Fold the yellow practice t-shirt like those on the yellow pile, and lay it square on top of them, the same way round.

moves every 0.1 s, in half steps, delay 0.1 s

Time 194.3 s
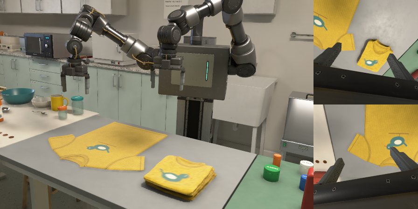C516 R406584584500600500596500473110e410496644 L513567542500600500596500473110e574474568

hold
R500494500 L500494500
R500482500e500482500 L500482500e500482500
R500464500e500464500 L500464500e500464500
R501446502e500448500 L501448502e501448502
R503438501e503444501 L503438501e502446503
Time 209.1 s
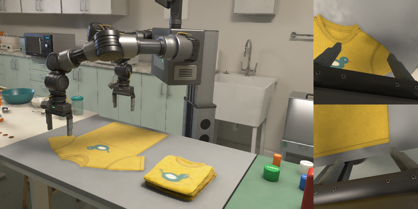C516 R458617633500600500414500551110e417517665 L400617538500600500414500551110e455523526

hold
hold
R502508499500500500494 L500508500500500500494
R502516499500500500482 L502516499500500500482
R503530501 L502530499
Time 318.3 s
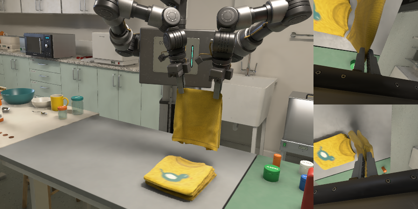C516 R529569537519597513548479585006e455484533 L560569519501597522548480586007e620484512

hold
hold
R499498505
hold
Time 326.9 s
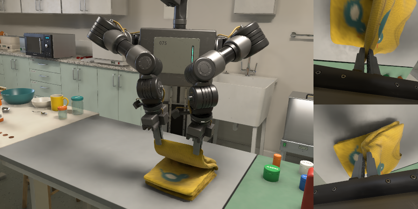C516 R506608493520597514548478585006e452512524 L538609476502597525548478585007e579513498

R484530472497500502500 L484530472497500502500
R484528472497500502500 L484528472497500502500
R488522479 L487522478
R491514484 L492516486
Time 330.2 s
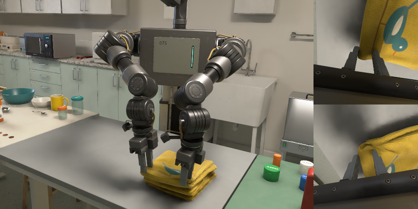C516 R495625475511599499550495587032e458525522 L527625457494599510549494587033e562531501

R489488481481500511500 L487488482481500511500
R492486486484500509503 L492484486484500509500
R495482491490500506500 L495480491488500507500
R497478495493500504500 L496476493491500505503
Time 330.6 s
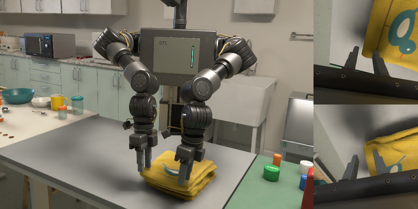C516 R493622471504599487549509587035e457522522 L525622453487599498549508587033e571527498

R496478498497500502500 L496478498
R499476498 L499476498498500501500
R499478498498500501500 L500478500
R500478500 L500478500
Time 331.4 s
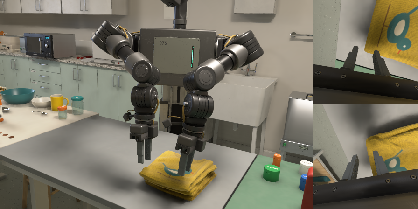C516 R493614471503599484549512586035e456515523 L525614453486599495549512586036e576520498

R507482512 L507482512
R508482514 L508482514
R508484514 L509482516
R508484514 L508484514
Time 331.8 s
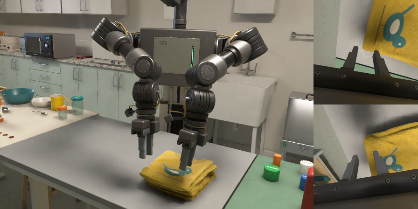C516 R495611473503599484549512586035e455513524 L526611455486599495549512586036e579517497

R505488513 L507488512
R504492511 L503492510
L501496506
L501498502
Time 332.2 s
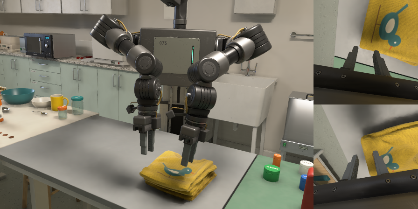C516 R496609475503599484549512586035e454510524 L528609457485599495549512586036e582515497

hold
hold
R500502496500500500497 L498502497500500500497
R496504489 L494506490498500501496
R490510483 L490512483498500501496
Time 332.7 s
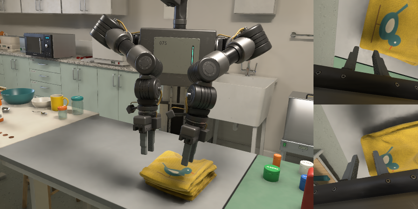C516 R495609475503599485549512586032e455511524 L527609457485599495549512586032e581515497

R486516476499500498496 L487516478
R485520474497498499500 L483520475498500501496
R485522474497498499496 L483522475
R487524478498500501500 L485524479498498501496
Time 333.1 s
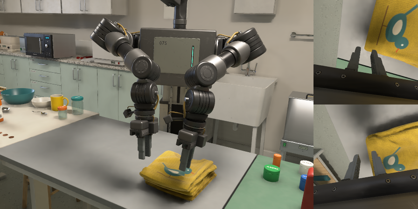C516 R493612470503599484548513587024e455514523 L525613452485599494549513586025e576519498

R489526481498500501496 L489526481
R490528483497500502500 L491530484497500502496
R491530484497500502496e498538497 L492532486
R493536488e502538496 L493534488497500502496
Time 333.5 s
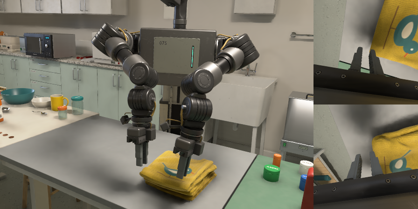C516 R491617467502598483548514586016e456518523 L523617449484598493548514586017e573523498

R495536491498500501496e502534496 L494536490
R497536495 L496536493498500501497
R499536498498500501497 L499536498
R500534500 L500534500498500501497
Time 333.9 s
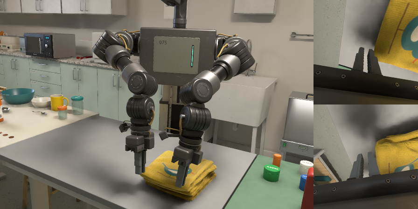C516 R490624465502598482548515586008e457525522 L522624447483598492548515586010e570528498

R501534502500500500497 L501532502
R501526502 L501526502500500500497
R502520503 L502520503
hold
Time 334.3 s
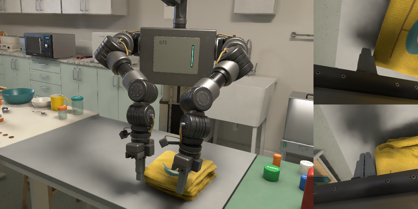C516 R490630465502598482548515586001e458530522 L522630448483598492548515586000e569533499

L501504502
L500500500
R500500500
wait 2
R501500502 L502500503
R503500505 L504500507
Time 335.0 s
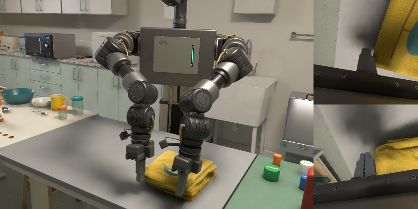C516 R490630466502598482548515586001e458530522 L522631448483598492548515586000e569534499

R505498509 L505498509
R505498513 L504498511
R505498513 L507498512
R505500513 L507500512
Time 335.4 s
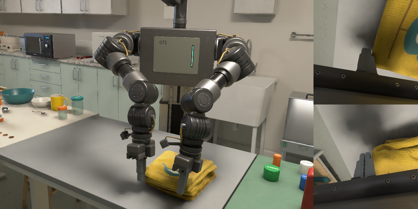C516 R491630467502598482548515586001e458530522 L523630449483598492548516586000e571533498

R507500512498500501500 L507500512
R508502514 L505500513
R507500512 L507498512
R506500510 L506498510
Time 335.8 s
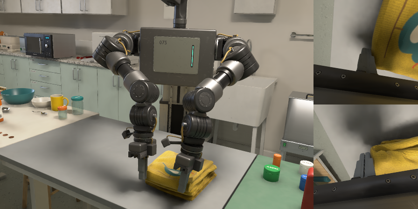C516 R492631470501598481548516586000e457530522 L524631452483598492548516586000e575532498

R505500509 L505500509
hold
hold
hold
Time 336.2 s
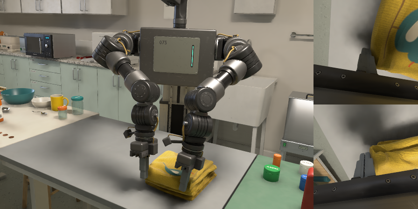C516 R493631471501598481548516586000e456529522 L525630453483598492548516586000e576531497

hold
R496494493 L496494493
R492486486 L492486486
R487472482500502500500 L489472481
R487460487502502499508 L491460484500500500508
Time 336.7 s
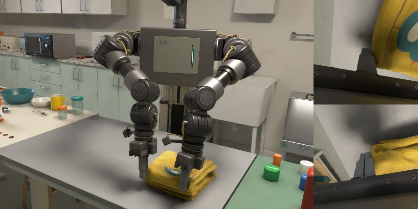C516 R492629469501598481548516586001e456529522 L524629451483598492548516586000e575531498

R490442494502502496500 L499444491502500499500
R494434506502500496507 L508434498504502500512
R496442514502500496500e474452506 L514442504507502500500
R501460521503498494505e472462507 L519460509507500500505
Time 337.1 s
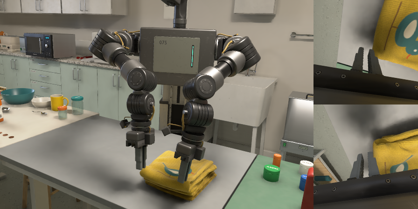C516 R491619469503598482549514586011e453523523 L524619450483598493549514586012e574525498

R502480531505498492500 L526480517507500500500
R504490542505498492505 L536490525507500500504
R507496556503500494500 L544494535508500502500
R511496566502500492504 L550496545508500502505
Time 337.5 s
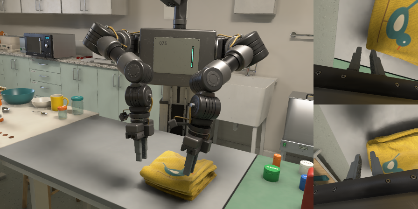C516 R491615475508599485549510587021e448517524 L529615453483599498549510587021e580520497

R513496574501500490500 L555498551509500504500
R516498574501500490505 L556498553509502504504
R518500573499500491500e462498511 L554498552509502504500
R518500570500498493500e471496510 L551498551508502505503e575502505
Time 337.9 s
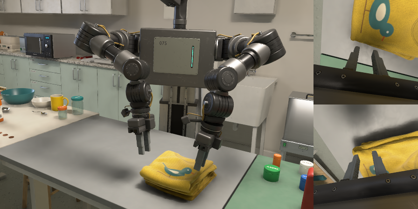C516 R494614488513598485550507587030e438517526 L539614462481598503549507587030e594518497

R518500570501498490500e473498509 L549502552508500505500
R519504572501500490505 L552506553509500507500
R522510573501500490500 L553510555510500506500
R523512575501500490500 L554512556509500504505
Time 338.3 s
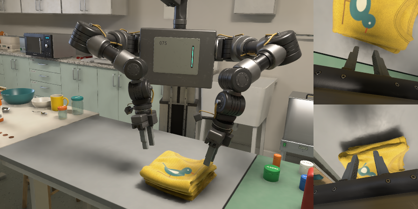C516 R497615502519597485550504587035e433517528 L549615472477597508549504587033e609518498

R522516573499500491500 L551516556509500504500
R520518569499500491505 L548518553508500505500
R518522562500500493500 L542522547508500505500
R514524547501500495500e501526497 L535524540505500504504
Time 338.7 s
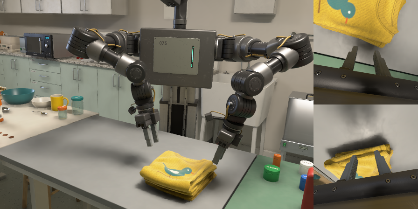C516 R501618515524596484550502587040e430521528 L558618482474596513549502587038e622520501

R510530533e504524500 L525528527504500502500
R506534518501498497500e501528497 L514532515503500501500e511518503
R502544508e500538500 L504544507
R501548502 L498548501
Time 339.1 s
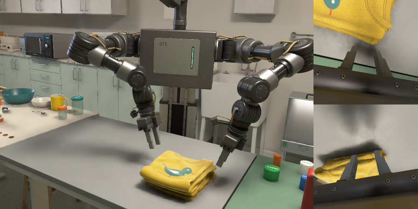C516 R503624521527595485549500587040e430528528 L563624487473595515549500587042e627525503

R500548500 L498550501
R500536500 L498536501
R500520500 L500520500
hold
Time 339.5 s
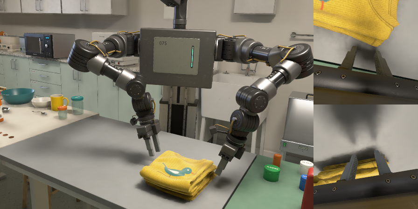C516 R503632521527595485549500587040e431534528 L562632487473595515549500587042e626529503

R500500500
hold
hold
R502500499
R502500496 L497498499
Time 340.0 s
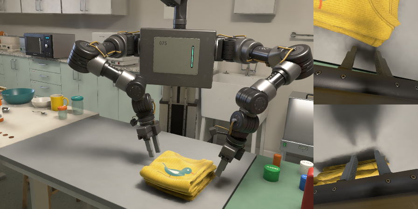C516 R503632521527595485549500587040e431535528 L562632487473595515549500587042e626530502

R503500494 L493498500
R504500491 L490498499
R506500490 L488500500
R507500491 L488500500
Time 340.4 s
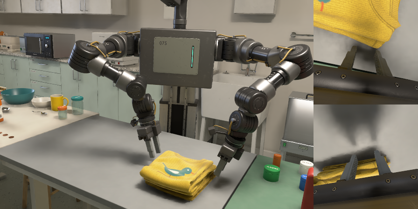C516 R504632519527595485549500587040e431535528 L561632487473595515549500587042e625530502

R507498491 L488500500
R507498491497500499500 L489500502
R508498490 L490500503
R509500495 L489498504
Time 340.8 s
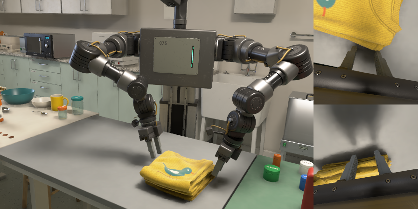C516 R505632518527595484549500587040e432535528 L559632487473595515549500587042e623530502

R509498495 L489496504
R509496495 L490496506
R510494494 L491494505
R511494496 L491494505
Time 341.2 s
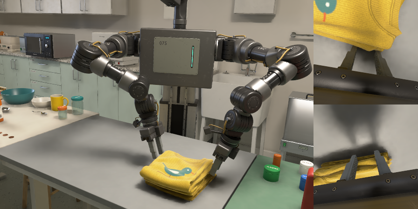C516 R507631516527595484549501587040e434535527 L557631488473595515549500587042e622530501

R511494496 L491494505
R509494495 L491494508
R509494495 L490494506
R507494496 L491494505
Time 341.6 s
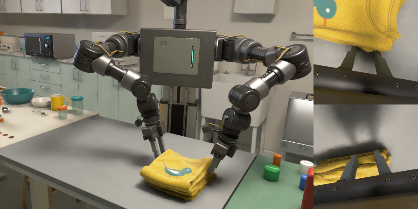C516 R509630515527595484549501587040e436534526 L555630489473595515549500587042e621530501

R507494496 L491494505
R507494496 L493494504
R507494496 L493494504
hold
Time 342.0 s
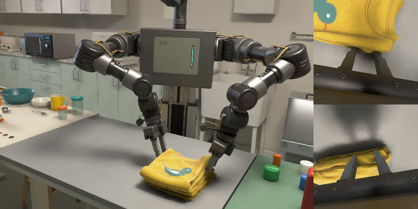C516 R510629515527595484549501587040e437533526 L554629490473595515549500587042e621529501

hold
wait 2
R490498506 L510500494
R478496513503500501500e482492506 L521496488
R466484520505500504500e477474504 L534482482499500498500
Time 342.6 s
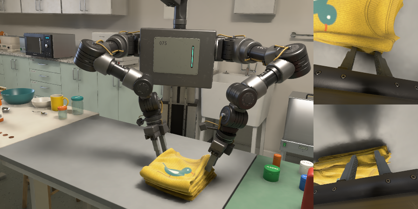C516 R510629515527595484549501587040e437533526 L554629490473595515549500587042e621529501

R462464522507500508500e483456503 L537464480496500493500
R469434518507500512500e503426501 L530436484493502488500
R481414511509500516500 L519416489490500483500
R491422505509500516500 L507420496491500484500
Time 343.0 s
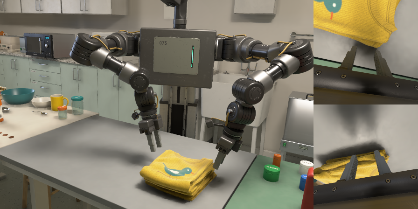C516 R503621518522597488549500587040e435521527 L561621486478597512549500587042e624520502

R499442503507500512500 L503442501493500488500
R501472502504500507500 L501472502
hold
L499498498
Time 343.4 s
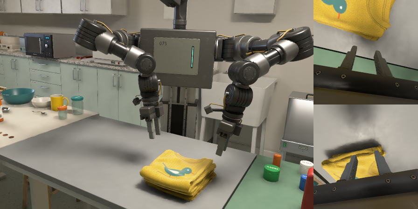C516 R503611519516598491549500587040e438513527 L561611486484598508549501587042e623515502

hold
hold
hold
R514504485502500503500 L478506506498500497500e476498491
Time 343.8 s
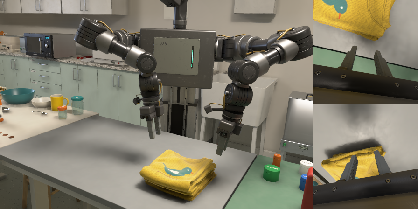C516 R503611519515598492549500587040e438513527 L561611486484598508549500587042e622514502

R530514468503500505500 L456514512497500495500e449500484
R550536452505500509500 L433536521497500490500
R557556450506500510500 L427556522496500489500
R550562459503500510500 L439564522495500491500
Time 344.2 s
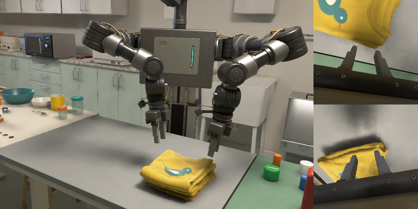C516 R510617512510599495549499587040e450517523 L551617489490599506549499587042e610517498

R533554474501500506500 L460556514496500493500
R514534489 L484534509
hold
hold
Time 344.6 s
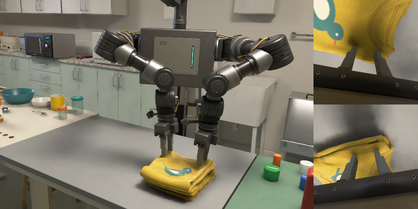C516 R515624508508600496549500587040e458523522 L546624491493600505549499587042e602522497

hold
hold
R500502500 L500502500
R500508500 L500506500
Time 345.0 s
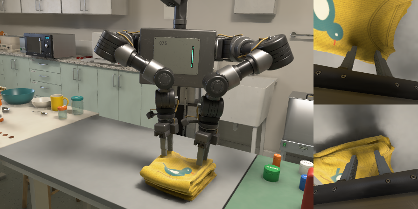C516 R515624508508600496549500587040e458523522 L546624491493600505549499587042e602522497

R498512501 L500510500
R500512500 L502512499498500501500
R500512500 L502514499
R500514500 L502514499
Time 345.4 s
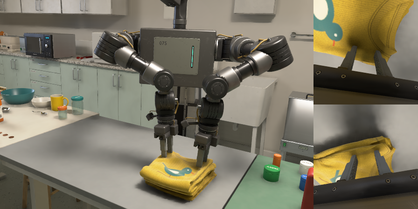C516 R515626508508600496549500587040e458525522 L546626491492600504549500587042e602523497

R501514502 L500514500
R500514500e506502499 L500512500
R500512500e506502499 L500512500
R498512501 L500512500
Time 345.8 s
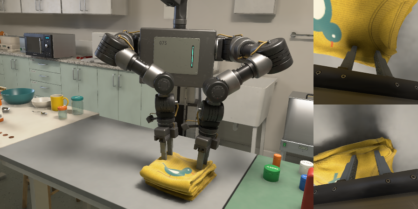C516 R515629508508600496549500587040e459527522 L546629491492600504549500587042e602525497

R498514501 L500514500
R500500500 L500500500
hold
R500498500
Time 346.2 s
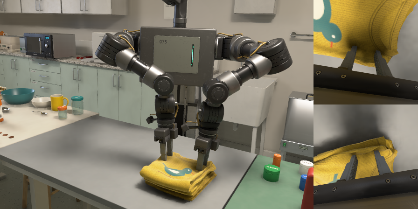C516 R515629508508600495549500587040e459527522 L546629491492600504549500587042e601525497

hold
hold
hold
hold
hold
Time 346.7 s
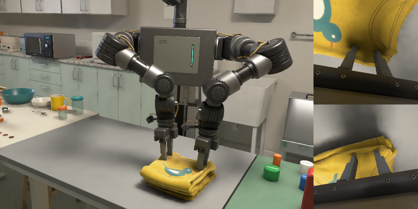C516 R515629508508600495549500587040e459527522 L546629491492600504549500587042e601525497

hold
R500502504 L500500504
R501502506 L501500506
R504502507 L504500507
R505500509 L504500507
R505500509 L505500509
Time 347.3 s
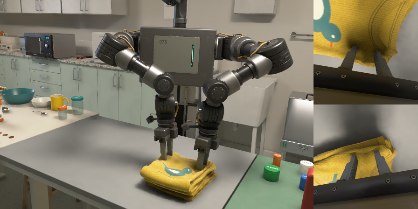C516 R515629509508600495549500587040e459527522 L546629491492600504549500587042e602525497

R505500509 L505500509
R505502509 L505502509
R505502509 L505502509
hold
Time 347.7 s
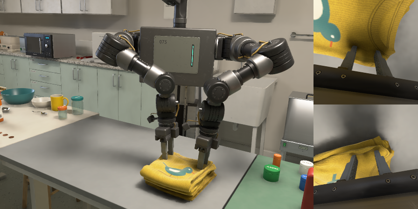C516 R516629510508600495549500587040e459527522 L547629493492600504549501587042e603525497

hold
R501500502
hold
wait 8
R502492499501498502500 L501492502
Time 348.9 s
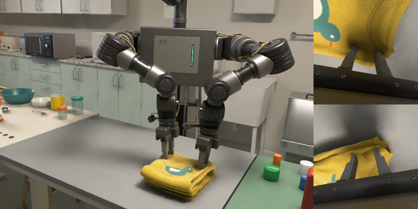C516 R516629511508600495549500587040e460527522 L548629493492600504549500587042e603525497

R503480501 L501480502
R503460501 L500460500
R500444504500500500522 L503444501502498499521
R486424515e480438505 L508424502
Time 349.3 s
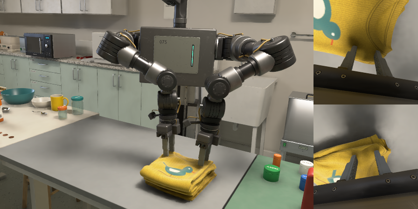C516 R517624511507600496548500587040e460524522 L548625494492600504549500587042e604523497

R472414531500500500540e461428509 L519414505502500499540
R453412551500500500539e444426515 L530410508500500500533
R444418566502500499536e435434520 L539418514500500500530
R436428577e433438523 L543428519
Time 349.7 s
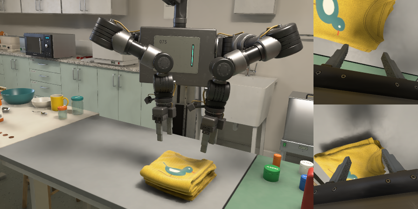C516 R511609518507600495549501587080e454512524 L552609495492600504549500587087e609512499

R437438581502500499517 L543438521500500500512
R437452586 L544452523
R439462585501500502505 L541462527502500499504
R450474573 L535474524
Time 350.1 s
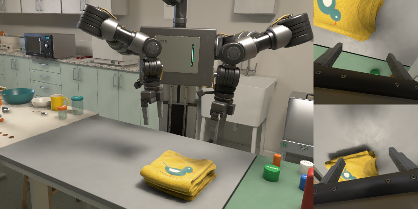C516 R499598533508600496549500587110e441502528 L560598499492600504549500587110e619504503

R464484554 L527484519
R479494531
L506498503
hold
